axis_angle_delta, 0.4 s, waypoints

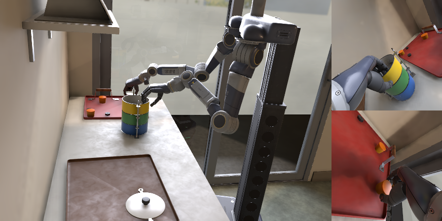R 666 -363 33, 14 -23 -96, 99 11 12, 24, tips 15 20 124, 15 73 125, 7 44 66, -10 41 59, -21 40 53. L 499 57 157, 40 -1 -92, -92 2 -40, 24, tips 15 -27 125, 21 -66 125, 4 -66 125, -13 -67 122, -27 -69 109. Base. Camera 353 1508 706, 4 -93 -37, -99 -7 9

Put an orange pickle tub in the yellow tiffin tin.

right position: 0.2 1.3 2.9; rotation: 0.38 0.28 0.88 0.9; gripper: 1.0; thumb: 0.1 0.6 -0.1; index: 0.1 -0.6 -0.1; middle: 0.0 0.1 -0.1; ring: 0.0 0.0 0.0; little: 0.0 0.0 0.0
left position: 0.2 0.7 3.5; rotation: 0.04 0.64 0.77 0.7; gripper: 2.4; thumb: 0.0 0.0 0.0; index: 0.0 -0.1 0.1; middle: 0.0 0.0 0.0; ring: 0.0 0.0 0.0; little: 0.0 0.0 0.0
base: 0.0 0.1 0.0
